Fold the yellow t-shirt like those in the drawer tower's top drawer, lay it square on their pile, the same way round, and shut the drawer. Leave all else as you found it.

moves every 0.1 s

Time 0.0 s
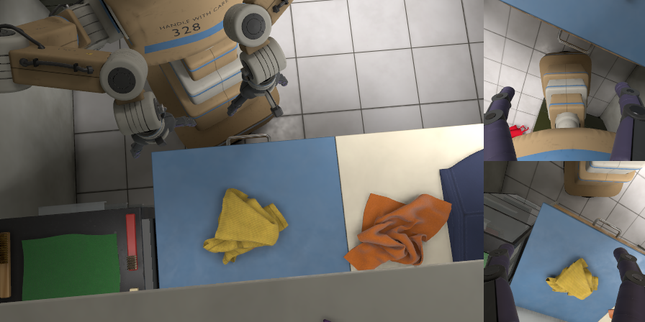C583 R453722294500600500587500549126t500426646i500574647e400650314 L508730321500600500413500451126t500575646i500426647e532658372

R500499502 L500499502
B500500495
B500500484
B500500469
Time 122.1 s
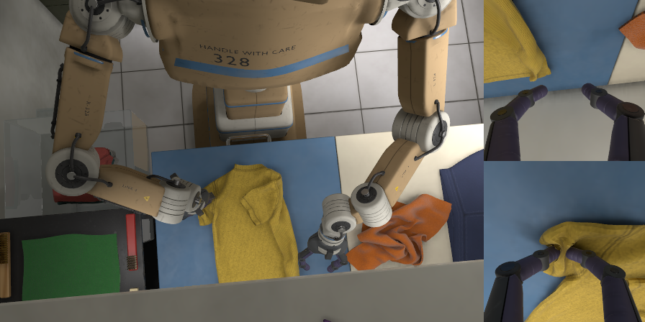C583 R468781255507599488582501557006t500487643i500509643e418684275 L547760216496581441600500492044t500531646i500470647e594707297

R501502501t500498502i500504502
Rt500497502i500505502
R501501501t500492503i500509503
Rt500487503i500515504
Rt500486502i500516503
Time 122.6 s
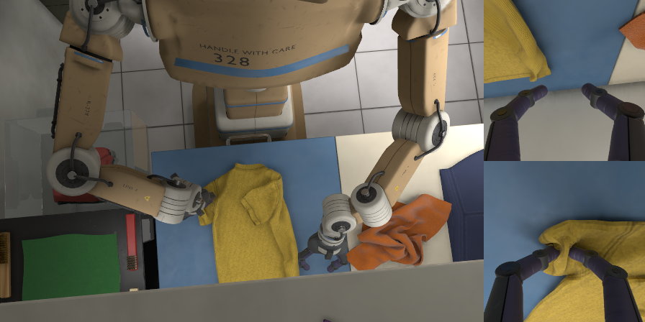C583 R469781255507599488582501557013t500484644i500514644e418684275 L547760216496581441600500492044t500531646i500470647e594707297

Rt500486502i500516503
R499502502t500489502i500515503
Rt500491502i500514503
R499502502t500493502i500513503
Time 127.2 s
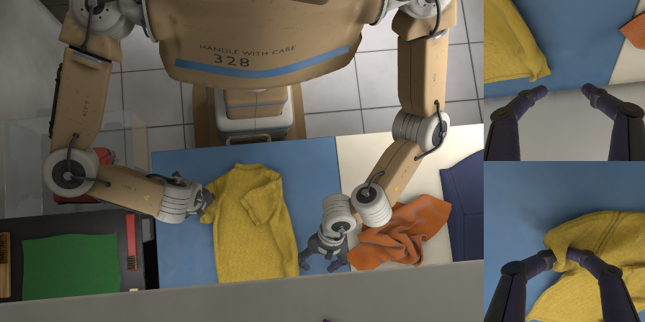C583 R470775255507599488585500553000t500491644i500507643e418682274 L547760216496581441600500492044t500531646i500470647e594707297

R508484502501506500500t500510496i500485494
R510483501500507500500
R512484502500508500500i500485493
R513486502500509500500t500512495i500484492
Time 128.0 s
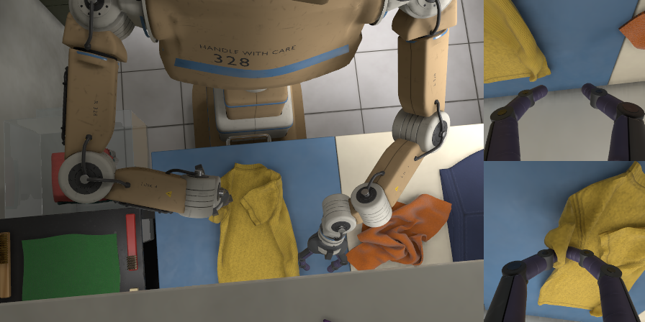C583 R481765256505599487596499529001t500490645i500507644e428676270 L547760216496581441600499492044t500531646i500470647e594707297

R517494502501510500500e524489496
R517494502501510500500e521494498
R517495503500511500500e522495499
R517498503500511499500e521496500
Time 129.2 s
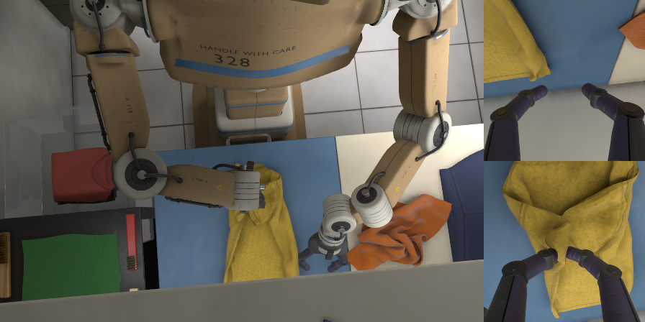C583 R502770257504599485598493479000t500490645i500507644e451677271 L547760216496581441600500492044t500531646i500470647e594706297

R507510502500508498500e508511504
R505507502500506499500
R503505502499504499500
R501502501
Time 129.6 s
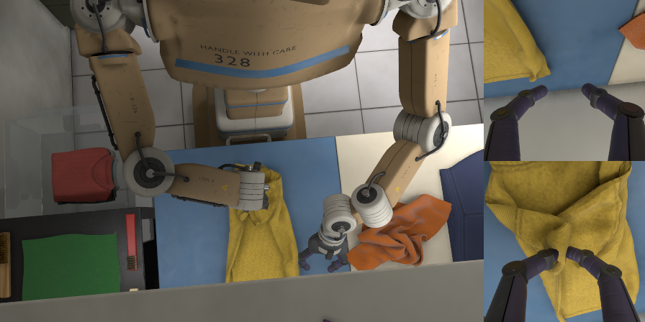C583 R504774257504599485595491471000t500490645i500507644e453681273 L547760216496581441600500492044t500531646i500470647e594706297

hold
hold
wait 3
R498499501
hold
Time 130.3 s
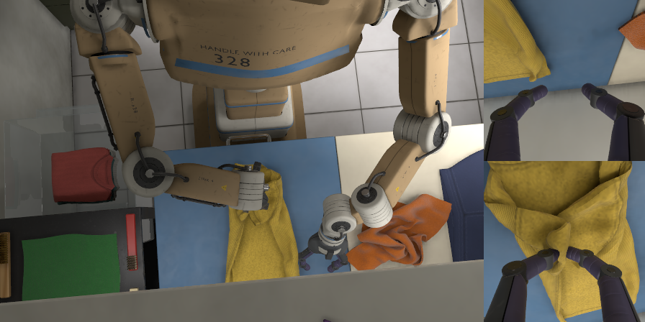C583 R504774257505599484595491472000t500490645i500507644e453681273 L547760216496581441600500492044t500531646i500470647e594706297

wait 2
R499499502t500511495i500486493
R499500502t500503498i500496498
Rt500493501i500507502
R500498501t500491501i500511502
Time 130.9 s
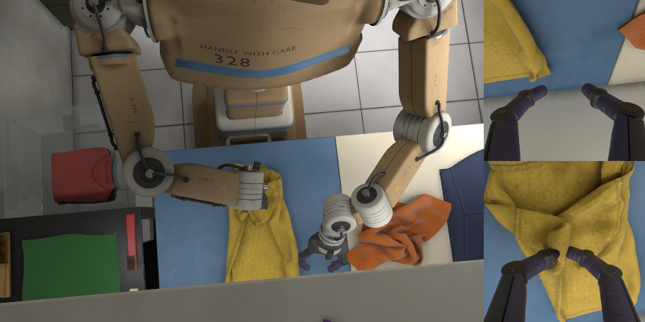C583 R504774257505599484595491472003t500489645i500508644e453681273 L547760216496581441600500492044t500531646i500470647e594706297

R500496501t500486502i500516503
R499493501t500493501i500509502
R499489501t500493500i500508500
R500486501t500496500i500505500
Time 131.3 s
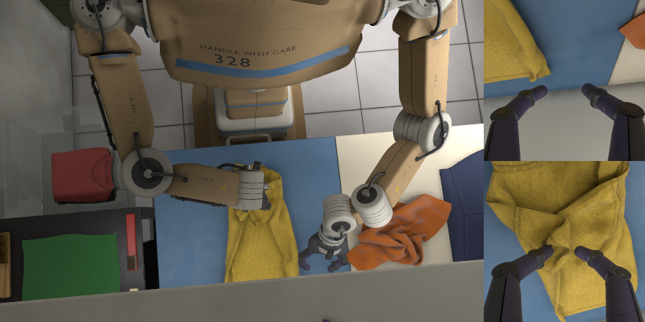C583 R504772257505599484595491472028t500477646i500522647e453680272 L547760216496581441600500492044t500531646i500470647e594706297

R499482500t500495500i500505500
R497480498t500496500i500505500
R494483495498498502500e499484497
R491487490495495503500i500502500e502481497
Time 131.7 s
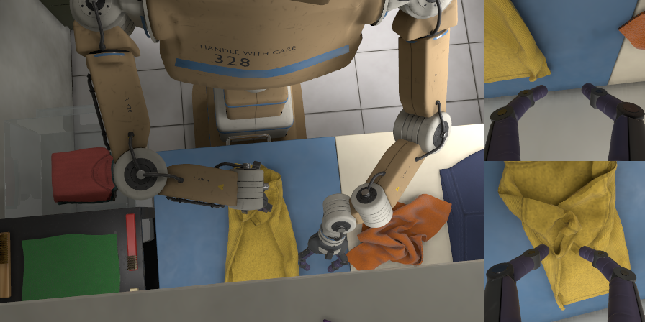C583 R503764256504598483596491473039t500472646i500527647e452674271 L547760216496581441600500492044t500531646i500470647e594706297

R487487484492492505500e499481497
R482487478490490507500
R481490474490489507500
R481494471489489505500
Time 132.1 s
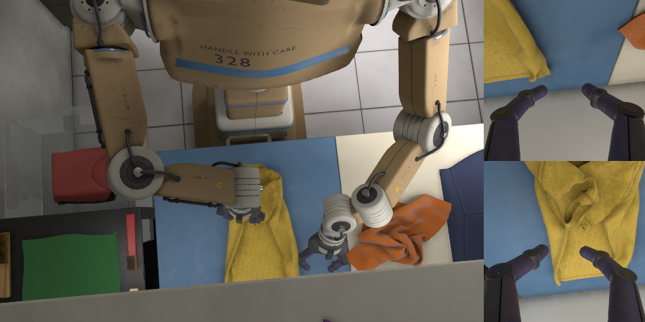C583 R496760246499596470599497487040t500471646i500528647e450668270 L547760216496581441600500492044t500531646i500470647e594706297

R482497471489489503500
R482499469489489501500
R483501466490489499500
R483502464490489499500
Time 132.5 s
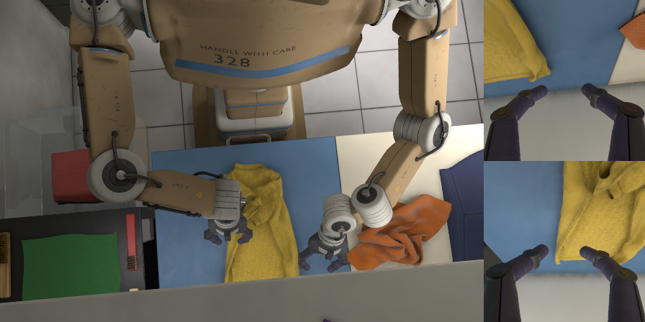C583 R489760231503590456600499504040t500471646i500528647e442667269 L547760216496581441600500492044t500531646i500470647e594706297

R485503467491490499500
R488504470492491499500
R491504477493493499500
R494503485495495499500
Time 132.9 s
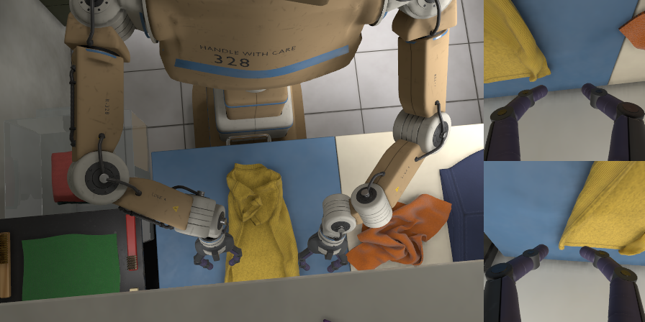C583 R483762217509584447598500517040t500471646i500528647e434669269 L547760216496581441600500492044t500531646i500470647e594706297

R497501493
hold
hold
hold
hold
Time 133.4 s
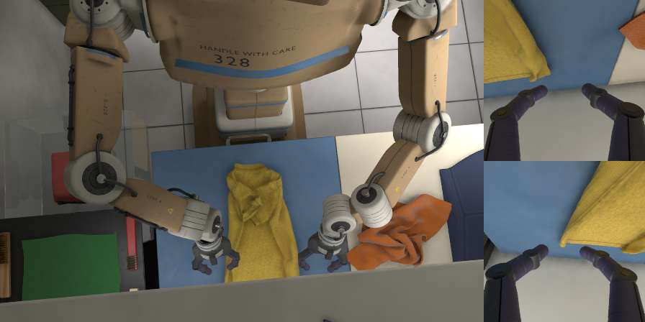C583 R483762215511583446598500519040t500471646i500528647e433670269 L547760216496581441600500492044t500531646i500470647e594706297

hold
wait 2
R502501497499500500500t500505500i500495500
R504503491497501499500
R505506486496501499500t500501500i500498500
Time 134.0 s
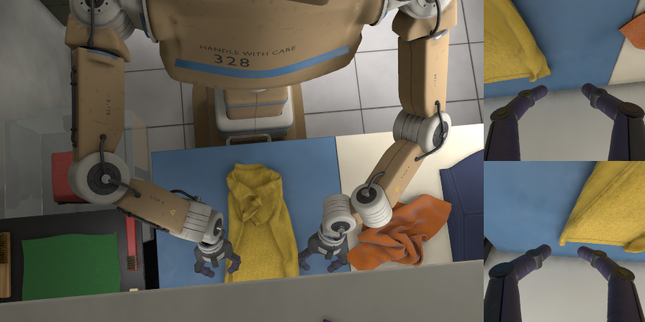C583 R484764212511582443598499519032t500475646i500524647e434671269 L547760216496581441600500492044t500531646i500470647e594706297

R505508484496501499500t500508498i500487497
R505509484496501499500t500502500i500498500
R504511486495501499500t500508498i500489497
R503512488495501499500t500497501i500505501
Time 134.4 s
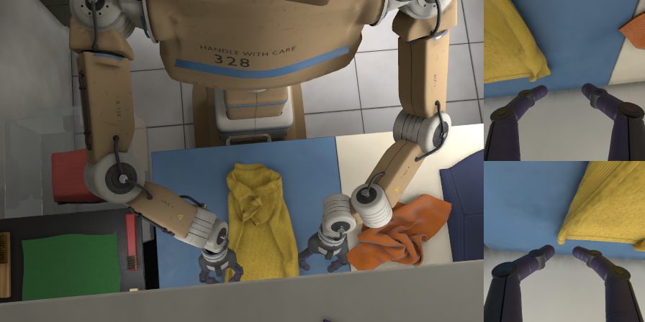C583 R486769205511578439599500517019t500481645i500517645e439677270 L547760216496581441600500492044t500531646i500470647e594706297

R502512489495501499500
R502514490496501499500
R501515492496501500500
R501514494
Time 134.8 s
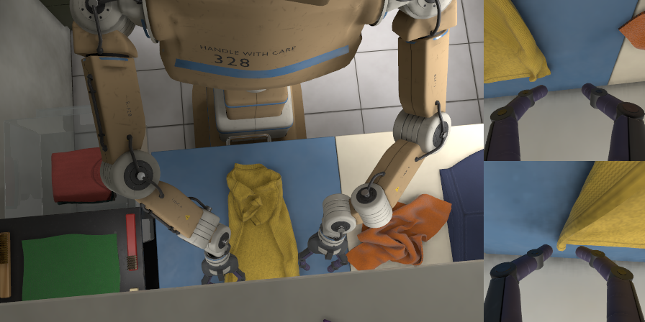C583 R487776200510575434599500516029t500476646i500523646e444685272 L547760216496581441600500492044t500531646i500470647e594706297

R500512496
R499509498
R500506499
R499503501
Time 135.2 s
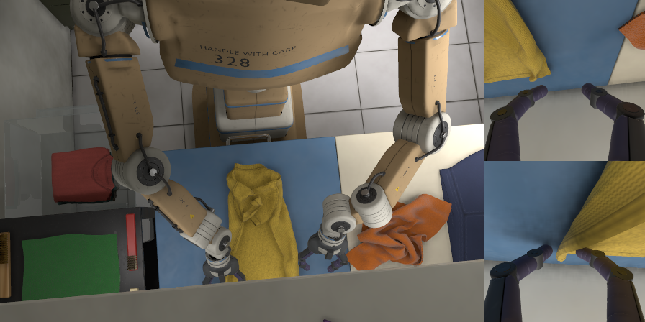C583 R487780198511574434599500516030t500476646i500523646e448690275 L547760216496581441600500492044t500531646i500470647e594706297

hold
hold
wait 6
R499499502
R499500502
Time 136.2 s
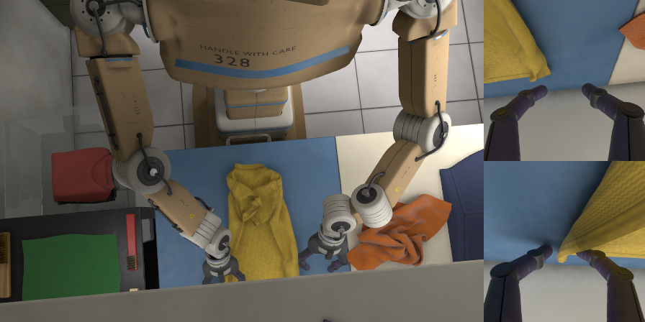C583 R487780198511574434599500516030t500476646i500523646e448690275 L547760216496581441600500492044t500531646i500470647e594706297

R499501502
R499502502
hold
R499501502t500501500i500499500
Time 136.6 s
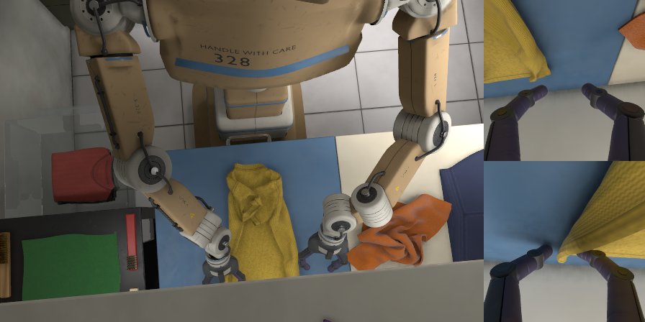C583 R487780198511574434599500516030t500477646i500523646e449691275 L547760216496581441600500492044t500531646i500470647e594706297

R500501502t500509497i500487496
R501501502t500517494i500476491
R502500503t500525489i500465482
R502499503t500527486i500464478
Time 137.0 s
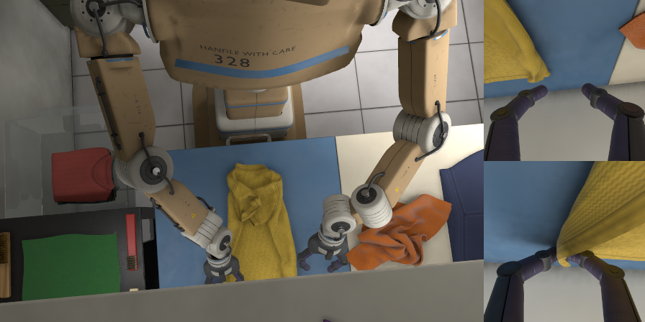C583 R487781198511574434599500516000t500490641i500506640e449691275 L547761216496581441600500492044t500531646i500470647e594706297

R502498503t500519491i500475486
R502499503t500514495i500482492
R502500502t500509497i500489496
R502501502i500487495
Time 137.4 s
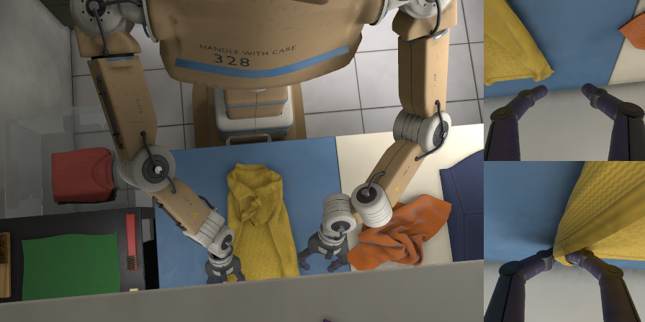C583 R488781199510574434599500516000t500490643i500506642e450692276 L547760216496581441600500492044t500531646i500470647e594706297

R503501503t500514494i500482491
R504501503t500517492i500478488
R503501503t500521489i500474484
Rt500524486i500470480
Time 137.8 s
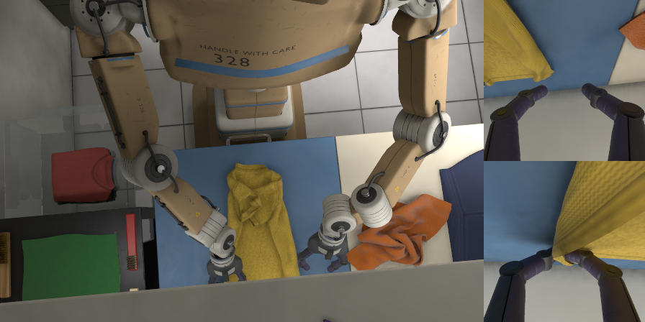C583 R489781198510574434599500516000t500490643i500506642e452692276 L547760216496581441600500492044t500531646i500470647e594706296

Rt500526485i500468478
hold
hold
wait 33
R501498504
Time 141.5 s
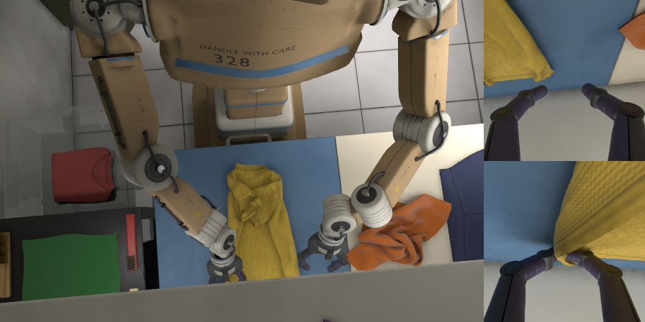C583 R489781199510574434599500516000t500490643i500506642e452692276 L547760216496581441600500492044t500531646i500470647e594706297

R502495504
R503491503
R504488503t500521489i500473484e497497498
R505489503t500515493i500480490
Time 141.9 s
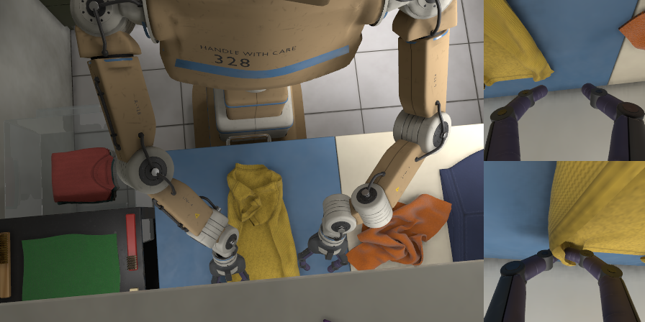C583 R491778199511574434599500516000t500490644i500506642e450690275 L547760216496581441600500492044t500531646i500470647e594706297

R504491503t500510496i500488495
R507492503i500487495
R508493503
R509494503t500511495i500486494
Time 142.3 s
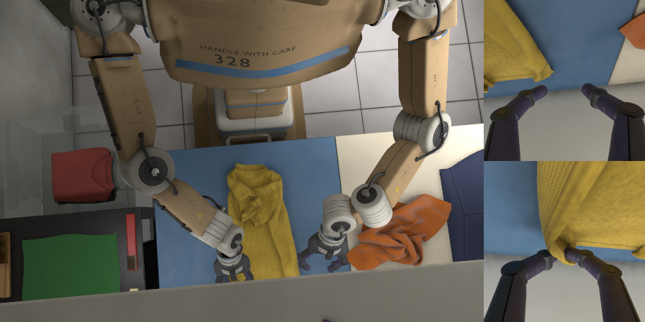C583 R494775200511574434599500516000t500490644i500506643e451689275 L547760216496581441600500492044t500531646i500470647e594706297

R510494503
R511495503t500512495
R509497503
R509499503499499499500
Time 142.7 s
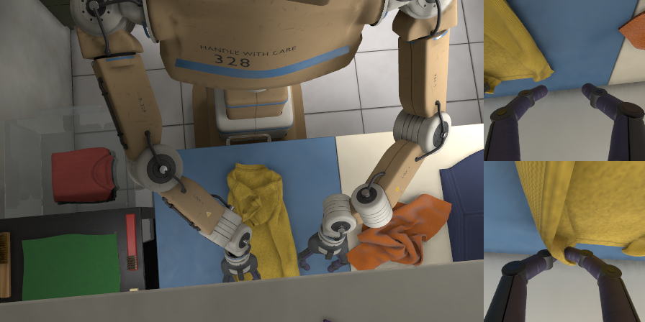C583 R499774200511574434599500516000t500490645i500506643e455689276 L547760216496581441600500492044t500531646i500470647e594706297

R509500503i500485493
R509502503499498500500t500512494
R509503503499498500500
R507503503498499499500
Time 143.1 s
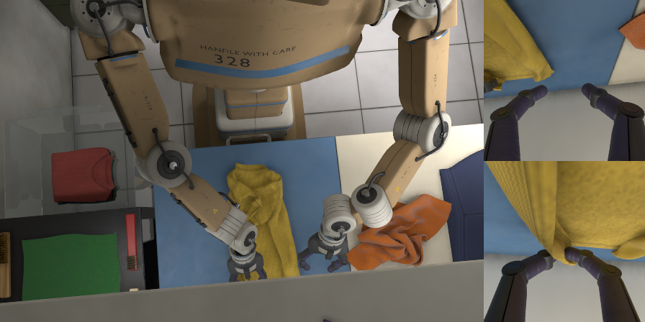C583 R504776201513573433598499518000t500490645i500506643e459691278 L547760216496581441600500492044t500531646i500470647e594706297

R506503503498499499500
R504503503
R503501502
hold
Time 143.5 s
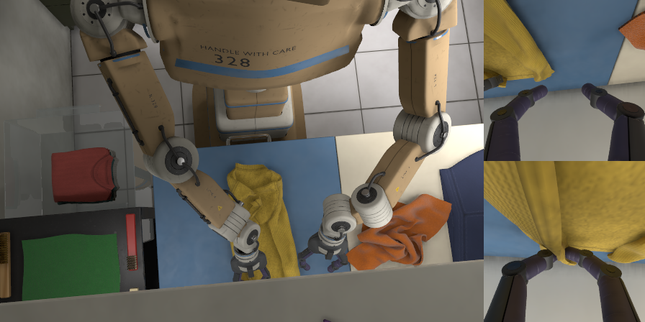C583 R506778201514572432598499519000t500490645i500506643e462694280 L547760216496581441600500492044t500531646i500470647e594706297

hold
hold
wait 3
R498498503
hold
